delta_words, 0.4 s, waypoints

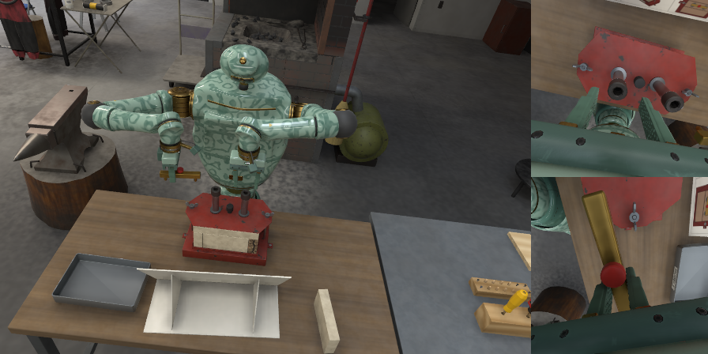R -238 841 991, 0 100 -1, 7 -1 -100, 20. L 18 801 934, 1 100 -1, -100 1 5, 58. Base. Camera 1108, 7 63 77, 99 -10 0

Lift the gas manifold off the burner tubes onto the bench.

R left 117 down 94 away 31 ccw 5 close 19 L down 4 tipaway 0 B500500500
